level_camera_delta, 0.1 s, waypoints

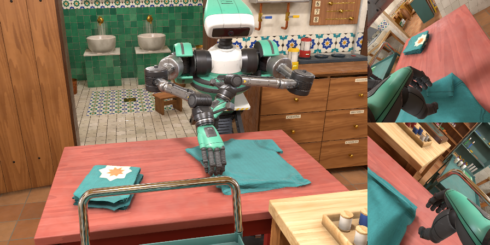R 95 560 1040, 0 100 0, 30 0 -95, 47, tips 15 16 124, 21 77 125, 4 78 125, -13 79 122, -28 80 110. L 90 549 1302, 0 100 1, 82 -1 57, 38, tips 15 -20 124, 21 -73 125, 4 -74 125, -12 -74 122, -28 -76 109. Base. Camera 644, -1 36 93, 100 1 0

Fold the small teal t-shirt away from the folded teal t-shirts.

R513511497499498500500t500500500i500500500m500501500r500501500l500501500 L477511500499507500501t500500500i500500500m500500500r500501500l500500500 B500500500
